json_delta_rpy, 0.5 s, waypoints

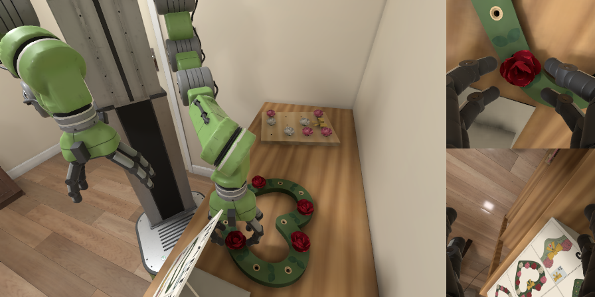R 387 -107 209, 0 0 -100, 31 95 0, 126, tips 18 -74 147, 18 74 147, -18 74 147, -18 -74 147. L 547 93 68, 0 0 -100, 54 84 0, 47, tips 19 32 146, 18 -32 147, -18 -31 146, -18 31 146. Base. Camera 789 -28 512, -73 34 -58, 48 87 -8

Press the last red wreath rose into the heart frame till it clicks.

{"right": {"position": {"x": 0.2, "y": 0.0, "z": -0.1}}, "left": {"position": {"x": -0.1, "y": -0.4, "z": 1.1}, "rotation": {"roll": 0.0, "pitch": 0.1, "yaw": 0.0}, "grip": 0.24, "thumb": {"thumb_x": 0.0, "thumb_y": -9.7, "thumb_z": 0.0}, "index": {"index_x": 0.0, "index_y": 10.2, "index_z": 0.0}, "middle": {"middle_x": 0.0, "middle_y": 10.2, "middle_z": 0.0}, "ring": {"ring_x": 0.0, "ring_y": -9.6, "ring_z": 0.0}}}
